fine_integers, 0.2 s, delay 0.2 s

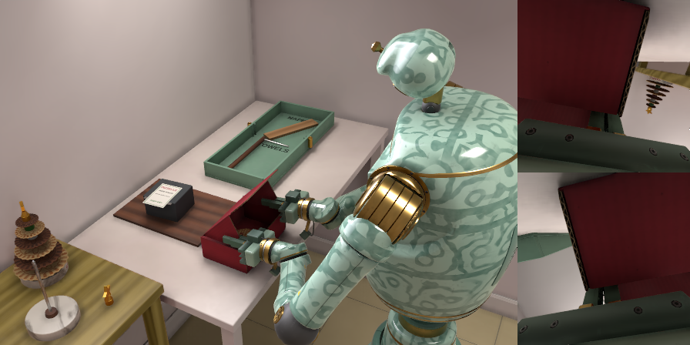R 524 -106 94, 99 1 -11, -1 100 -3, 5. L 527 101 97, 99 -3 -11, 4 100 3, 2. Base. Camera -167 1039 1048, 45 -72 -54, -86 -51 -4
52396,-10632,9416,-287,16758,-121,464,52680,10075,9693,520,16754,-22,240,0,0,0

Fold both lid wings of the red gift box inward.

52118,-10628,9450,-265,16819,-234,2039,52725,10067,9652,568,16763,-69,309,8,15,-5
